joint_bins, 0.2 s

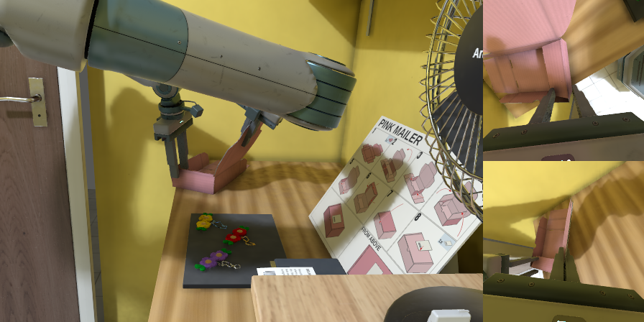R joints 67 48 -68 85 -95 57 35, 762 -257 150, 39 45 -80, 4 -88 -48, 2. L joints 90 -3 -117 68 -93 62 -12, 695 -87 53, 21 1 -98, -98 -4 -22, 44. Torso joints 746. Base. Camera -209 -675 416, 88 38 -30, 41 -91 5

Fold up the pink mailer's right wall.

128 128 128 128 128 128 128 0 128 128 128 128 128 128 128 87 128 128 128 128
